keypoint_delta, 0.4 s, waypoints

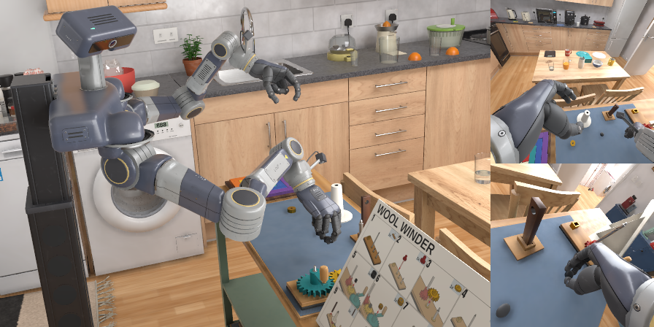R 159 718 1352, 1 100 1, 67 0 -74, 9, tips 15 33 124, 24 56 126, 6 58 125, -9 40 59, -21 39 53. L 86 424 1658, 28 76 -59, -91 0 -42, 50, tips 15 -15 124, 24 -79 125, 6 -80 125, -10 -40 66, -22 -39 59. Base. Camera 782, -3 35 94, 100 7 0

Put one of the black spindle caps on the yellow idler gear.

R467480429504500493492500507t502513496i498492497m501495498r499502498l500501499 L500500500504500501496500497t500500500r500500500l500500499 B500500500
